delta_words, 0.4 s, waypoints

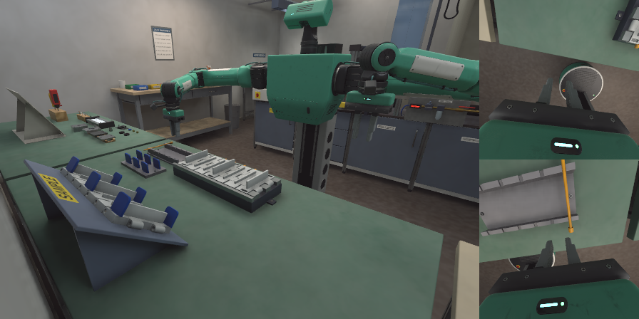R -317 330 1147, 1 100 -1, -75 1 66, 26. L 355 199 671, 0 100 0, -76 -1 65, 26. Base. Camera 409, 0 38 93, 100 0 0

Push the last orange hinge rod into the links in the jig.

R left 24 down 17 away 20 tipaway 0 L right 0 B500500500
